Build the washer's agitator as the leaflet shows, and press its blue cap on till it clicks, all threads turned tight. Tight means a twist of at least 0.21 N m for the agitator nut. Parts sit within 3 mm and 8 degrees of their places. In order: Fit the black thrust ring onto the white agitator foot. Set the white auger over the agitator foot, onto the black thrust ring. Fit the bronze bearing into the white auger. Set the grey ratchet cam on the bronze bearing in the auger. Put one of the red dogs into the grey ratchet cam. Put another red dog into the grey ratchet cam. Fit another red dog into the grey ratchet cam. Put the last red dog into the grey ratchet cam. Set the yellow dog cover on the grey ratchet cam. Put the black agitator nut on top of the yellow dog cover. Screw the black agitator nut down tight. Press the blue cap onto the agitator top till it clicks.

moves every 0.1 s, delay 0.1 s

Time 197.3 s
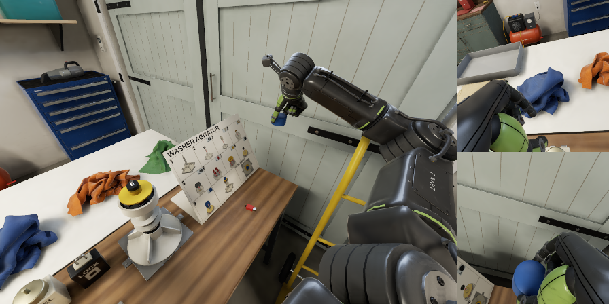C536 R547566399475593526573501568031t514516624i514577625m506545563r490542556l478542551e597551325 L381587288510594532595500469018t515477624i515430626m506457574r490459566l478461560e378549191 E463535

R459479473500490500500
R455486472500490500500
R454493471500489500500
R454497470500489500500e483486509
R453499470500490500500e482484509
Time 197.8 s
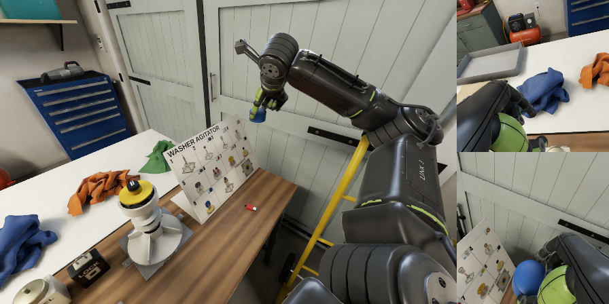C536 R524558384471593521559500581031t514516624i514577625m506545563r490542556l478542551e590545330 L381587288510594532595500469018t515477624i515430626m506457574r490459566l478461560e378549191 E463535

R453500470500490500500t501530493r500501499
R453502471500490500500
R454503471500490501500
R454503471500490501500
R454505470499489500500e470486509
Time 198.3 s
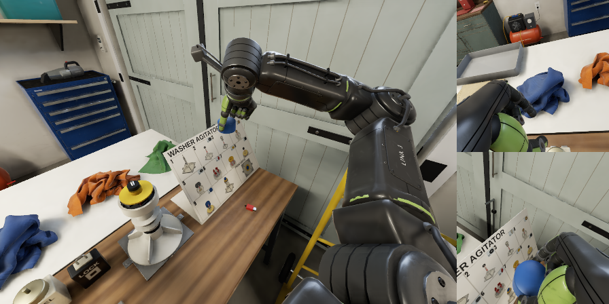C536 R501559370468593517545500589031t513516624i514577625m506545563r490543556l478542551e579538335 L381587288510594532595500469018t515477624i515430626m506457574r490459566l478461560e378549191 E463535

R454505471499489500500
R455506471500490500500
R455508471500490501500
R454509471500490501500
R455509471500490500500e460493504
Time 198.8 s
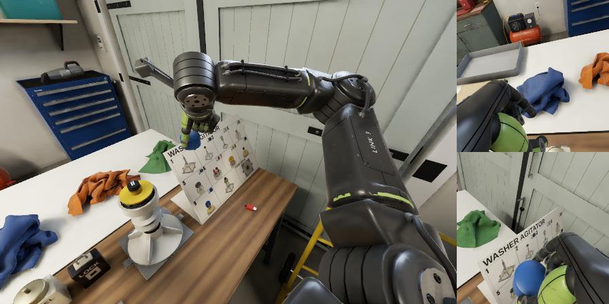C536 R474563353465593509525500597031t513516624i514577625m506545563r490543556l478542551e560532340 L381587288510594532595500469018t515477624i515430626m506457574r490459566l478461560e378549191 E463535

R455510471500490500500e461493502
R456511472500490501500e460496500
R457513473500490501500e460500499
R462513476500491500500e464502498
R469513480500493500500e470504498
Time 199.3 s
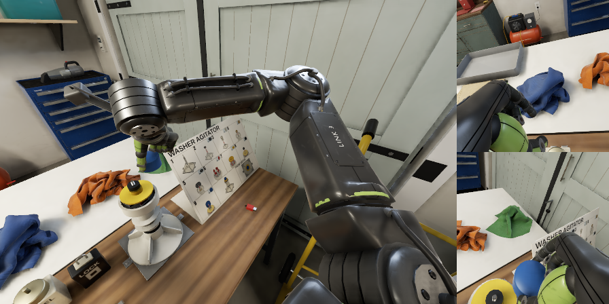C536 R450570338464593503507500600031t513516624i514577625m506545563r490543556l478542551e539529341 L381587288510594532595500469018t515477624i515430626m506457574r490459566l478461560e379548191 E463535

R480510486500495501500e479504498
R489507491500497501500
R496503497
hold
R502499500
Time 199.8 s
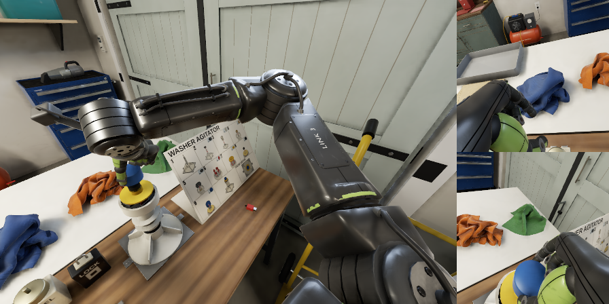C536 R441575333464593500501500600031t513516624i514577625m506545563r490543556l478542551e528531340 L381587288510594532595500469018t515477624i515430626m506457574r490459566l478461560e379548191 E463535

Rt504530493
hold
hold
R503499500
hold
R503499500
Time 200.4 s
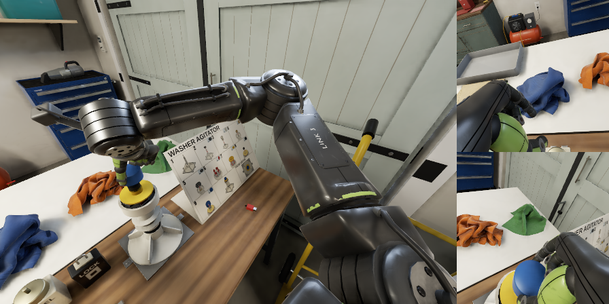C536 R442575333464593500501500600031t513516624i514577625m506545563r490543556l478542551e529531340 L381587288510594532595500469018t515477624i515430626m506457574r490459566l478461560e379549191 E463535

hold
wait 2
R501499500
R500499499501500501500
R499500499502500502500
R498502498503500502500
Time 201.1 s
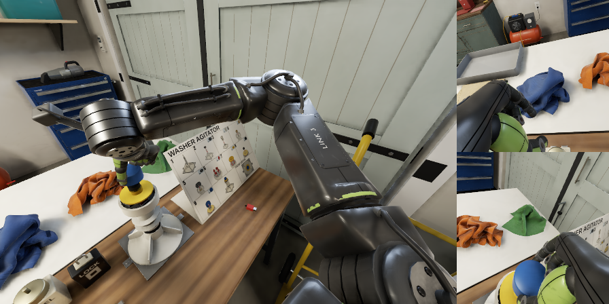C536 R441575333463593501501499600031t513516624i514577625m506545563r490543556l478542551e529531340 L381587288510594532595500469018t515477624i515430626m506457574r490459566l478461560e379549191 E463535

R499503499
R501504499
R502504500
R502505500
R501505500
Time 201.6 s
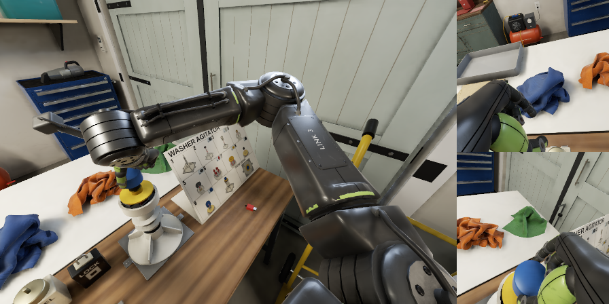C536 R441577333462592503501497600031t513516624i514577625m506545563r490543556l478542551e528532340 L381587288510594532595500469018t515477624i515430626m506457574r490459566l478461560e379549191 E463535

R501504500
R501504499
R502505499
R502505500
R502504500
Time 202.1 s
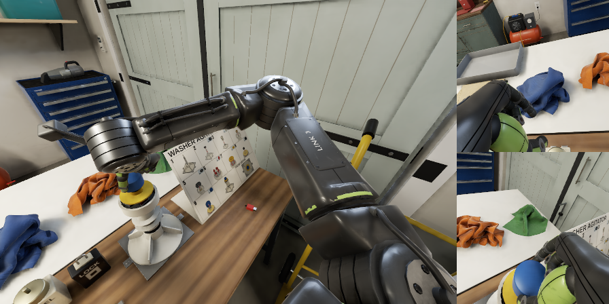C536 R441580333462592503501497600031t513516624i514577625m506545563r490543556l478542551e527533340 L381587288510594532595500469018t515477624i515430626m506457574r490459566l478461560e379549191 E463535

R502504500
R502505500
R501504500
R501502499
hold
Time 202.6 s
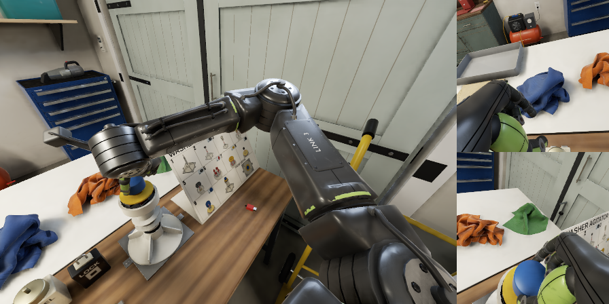C536 R441583333462592503501497600031t513516624i514577625m506545563r490543556l478542551e527535341 L381587288510594532595500469018t515477624i515430626m506457574r490459566l478461560e379549191 E463535

hold
Rt503534491i505468491
R501501500t504539487i506462487
R501502500t504540487
R501504501i502461486 L501499500
R499506501t510538488
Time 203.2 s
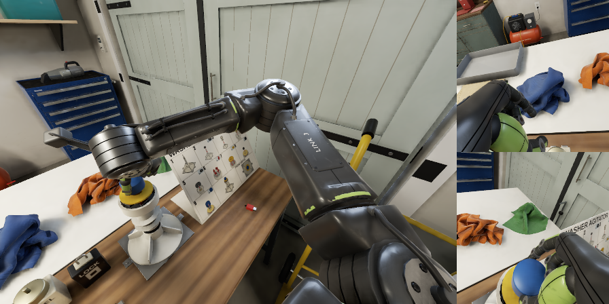C536 R441583333462592503501497600028t509518623i526576626m506545563r490543556l478542551e527535341 L381587288510594532595500469018t515477624i515430626m506457574r490459566l478461560e378549191 E463535

R500508501t513538488i495461485
R501510501
R501511501t510540487i502461486
R501513501
R499515501t505539488
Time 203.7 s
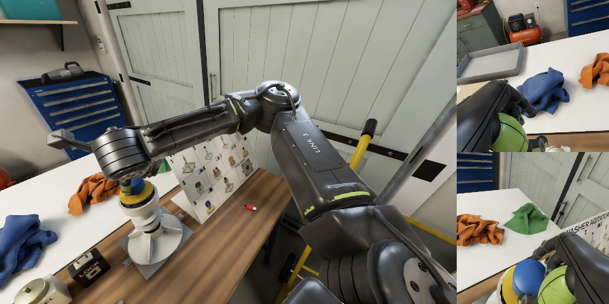C536 R440584333461592503501497600030t513517624i519577626m506545563r490543556l478542551e527536342 L381587289510594532595500469018t515477624i515430626m506457574r490459566l478461560e378549192 E463535

R497516501e495504500
R496517500e495503500
R496519500
R498500502500500500500
R497500501499499498500
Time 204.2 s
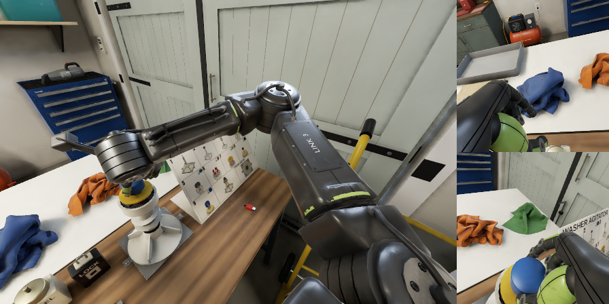C536 R440585334460591504502496600029t516517624i525576626m506545563r490543556l478542551e526536342 L381587289510594532595500469018t515477624i515430626m506457574r490459566l478461560e377549192 E463535

hold
hold
R498502500501499500500t506540487i495464486
hold
hold
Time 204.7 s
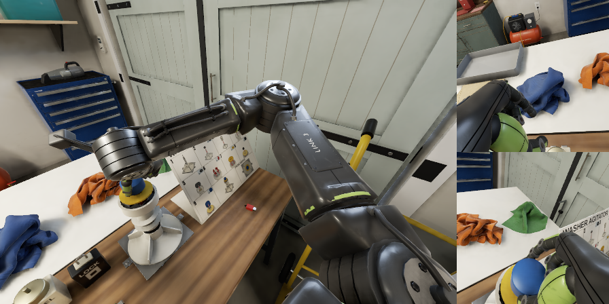C536 R441584333461592503502497600030t513516624i527575626m506545563r490543556l478542551e527536342 L381587288510594532595500469018t515477624i515430626m506457574r490459566l478461560e378549192 E463535

R497500500501498499500t507541487
R498498500502498499500
R498496500t509539487i488466487
R498495500t510540487
R499493500
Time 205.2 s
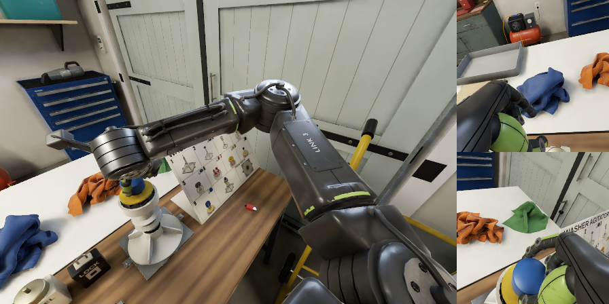C536 R441584333463593503501498600027t512517624i531573625m506545563r490543556l478542551e526536341 L381587288510594532595500469018t515477624i515430626m506457574r490459566l478461560e378549191 E463535

R501499499500500500500t513540487i492464486
R501499500501500501500
hold
Rt519539487
hold
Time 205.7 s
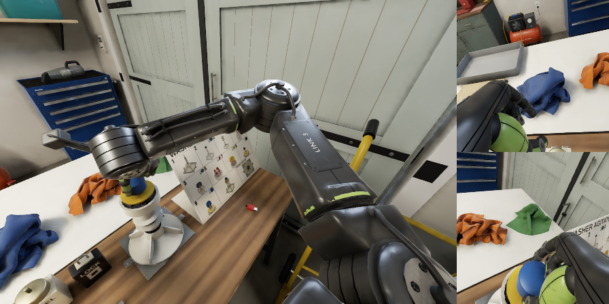C536 R440583332462592502498497600028t507518623i516576625m506545563r490543556l478542551e528535341 L381587288511594532595500469018t515477624i515430626m506457574r490459566l478461560e379549191 E463535

hold
R503499500500500500500
Rt514540487i505462486
hold
hold
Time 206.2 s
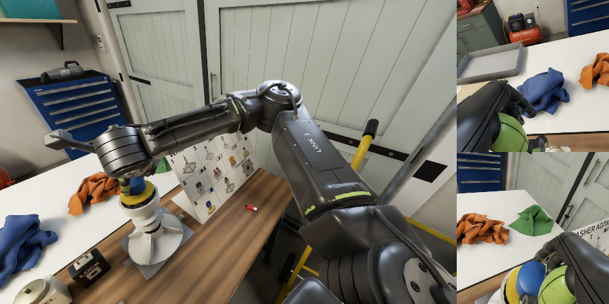C536 R440583332462592501495496600029t511517624i514576625m506545563r490543556l478542551e529536341 L382587288510594532595500469018t515477624i515430626m506457574r490459566l478461560e379548191 E463535

Rt508540487
hold
R501499500500500500500
hold
Rt506540487
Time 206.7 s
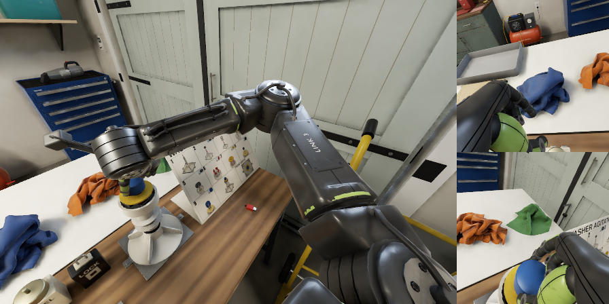C536 R440584333462593502497496600029t514517624i519575626m506545563r490543556l478542551e527536341 L381587288510594532595500469018t515477624i515430626m506457574r490459566l478461560e379549191 E463535

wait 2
R501499500500501500500t503523495i500478494
R502499500500503500500t501502500i500498500
R503499500500503500500t501498500i501502500
Rt501497500i501504500
Rt501490499i499509500m500499502r500499502l500499501
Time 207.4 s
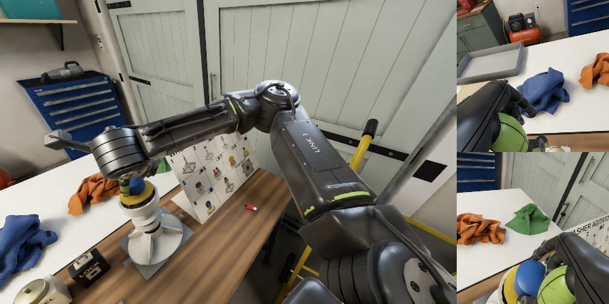C536 R440584333462593503499497600032t514514624i519577626m506545563r490543556l478542551e527536341 L381587288510594532595500469018t515477624i515430626m506457574r490459566l478461560e379549191 E463535

Rt501486500i497515500m500499506r500499504l501498503
Rt501491500i497509500l501497504
Rt500498500i497502499m500500506r500499506l501499505
Rt500502500m500500506
Rr500499505l500500503
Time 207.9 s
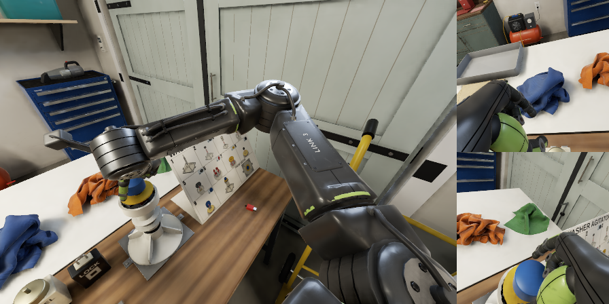C536 R440584333462593503500497600050t515502624i517591626m506544568r490541560l479539555e527536341 L381587288510594532595500469018t515477624i515430626m506457574r490459566l478461560e379549191 E463535

R502497500r500500502
R504493500r500500502l500500502
R508486500
R513478499
R521473500
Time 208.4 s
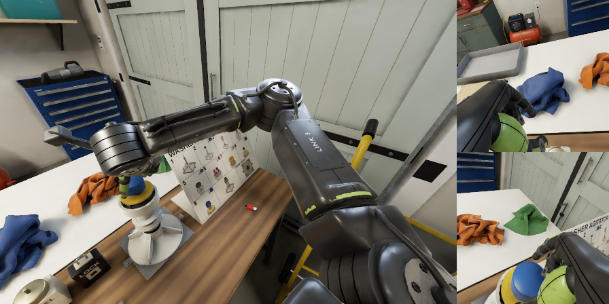C536 R442581333462593503499496600048t515504624i515589625m506544574r490540566l478539559e528535341 L381587288510594532595500469018t515477624i515430626m506457574r490459566l478461560e379549191 E463535

R530472501
R539476502e537491500
R545482502e542494499
R545488502
R541492502
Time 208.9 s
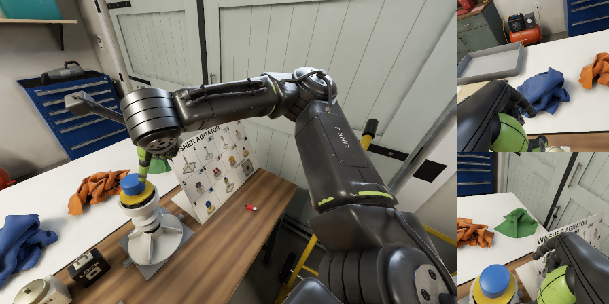C536 R458569334462592503500496600048t515504624i515589625m506544574r490540566l478539560e545530341 L381587288510594532595500469018t515477624i515430626m506457574r490459566l478461560e379549191 E463535

R532496502
R522497501
R512498500
R505499500
hold
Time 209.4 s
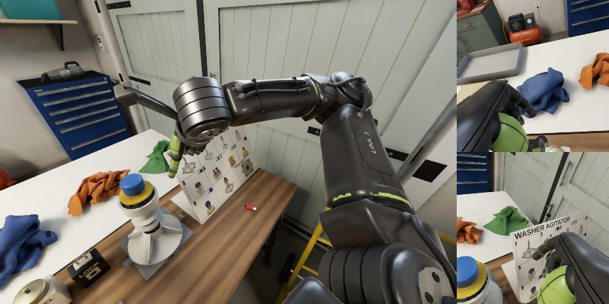C536 R472566335462592503499497600048t515504624i515589625m506544574r490540566l478539560e560532340 L381587288510594532595500469018t515477624i515430626m506457574r490459566l478461560e378549191 E463535

hold
hold
hold
hold
hold
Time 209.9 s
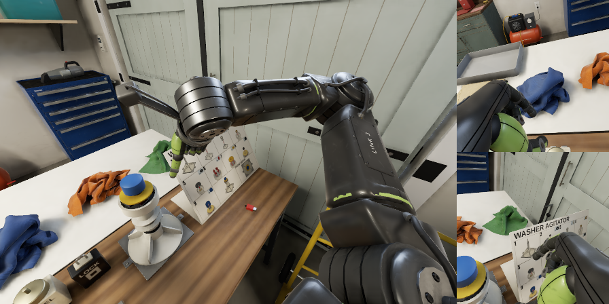C536 R473567335462593503499497600048t515504624i515589625m506544574r490540566l478539560e560532340 L381587288510594532595500469018t515477624i515430626m506457574r490459566l478461560e378549191 E463535

hold
hold
hold
hold
hold
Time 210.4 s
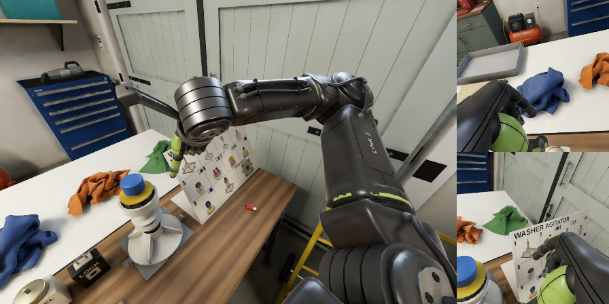C536 R473566335462593503499497600048t515504624i515589625m506544574r490540566l478539560e560532340 L381587288510594532595500469018t515477624i515430626m506457574r490459566l478461560e378549191 E463535

done
